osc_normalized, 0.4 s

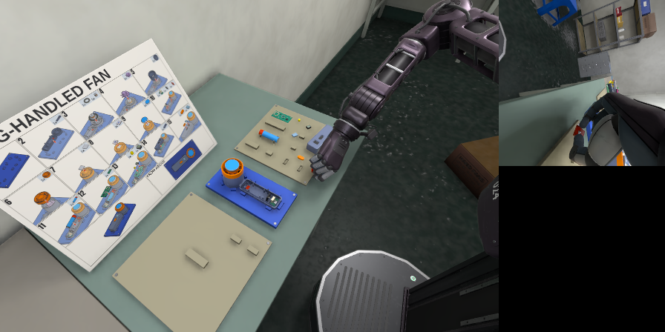R 410 -94 15, 54 15 -83, -21 98 5, 5, tips 14 26 91, 15 49 92, 5 38 53, -8 35 47, -18 35 43. Base. Camera 383 332 561, 27 -55 -79, -91 -42 -2

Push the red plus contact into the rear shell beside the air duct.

[0.044, 0.001, 0.012, -0.061, 0.138, 0.312, 1.00, 0.000, 0.000, 0.000, 0.000, 0.000, 0.000, 0.000, 0.000, 0.000, 0.000, 0.000, 0.000, 0.000, 0.000, 0.000, 0.000, 0.000, 0.000]
